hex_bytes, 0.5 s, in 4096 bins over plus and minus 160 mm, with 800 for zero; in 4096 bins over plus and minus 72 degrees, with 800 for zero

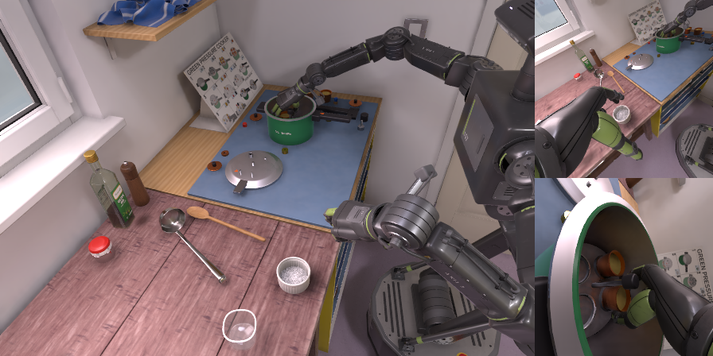R 16 810 1279, -13 92 38, -95 0 -32, 48, tips 15 15 124, 23 78 125, 6 78 125, -10 43 56, -22 42 51. L 148 595 481, 21 94 27, 77 1 -63, 96, tips 15 12 123, 23 -106 124, 6 -106 125, -10 -40 66, -21 -39 60. Base. Camera 877, -5 67 74, 100 7 0

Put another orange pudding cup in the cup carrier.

7F68017F38008008006FE7FA73781880C86D8037FF87080F800800800800800800800800800800800800000800800800800800800800800800800800800800800800800800800
